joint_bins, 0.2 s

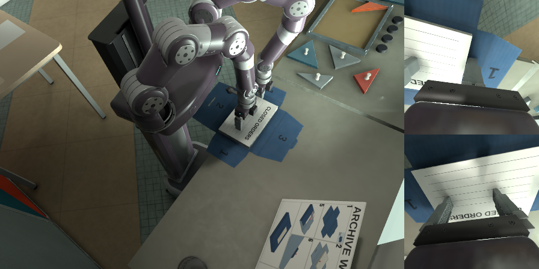R joints -57 49 51 71 0 8 66, 249 101 35, 0 0 -100, 15 99 0, 93. L joints 19 58 43 102 -1 -23 -25, 262 258 14, 0 0 -100, 11 99 0, 0. Torso joints 935. Base. Camera 457 -492 1029, -30 39 -87, 89 45 -11

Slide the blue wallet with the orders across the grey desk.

128 127 128 129 128 128 128 254 129 126 128 130 128 128 127 0 128 128 128 128
